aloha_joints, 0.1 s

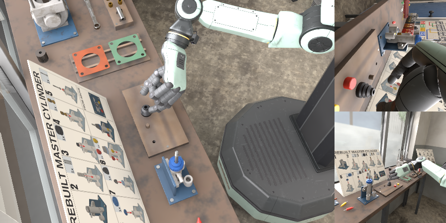R joints 27 3 94 60 -84 -140, 589 -35 80, 76 11 -64, -11 99 4, 25, tips 19 26 149, 20 87 150, 8 52 89, -13 48 80. Torso joints 700. Camera 683 504 985, -13 -47 -87, -96 27 -1
[0.467, 0.057, 1.640, 1.040, -1.460, -2.439, 0.21, 0.019, 0.026, 0.149, 0.020, 0.087, 0.150, 0.008, 0.052, 0.089, -0.013, 0.048, 0.080, 0.700]

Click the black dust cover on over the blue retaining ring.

[0.461, 0.067, 1.565, 1.045, -1.422, -2.492, 0.21, 0.019, 0.026, 0.149, 0.020, 0.087, 0.150, 0.007, 0.053, 0.089, -0.013, 0.048, 0.079, 0.700]
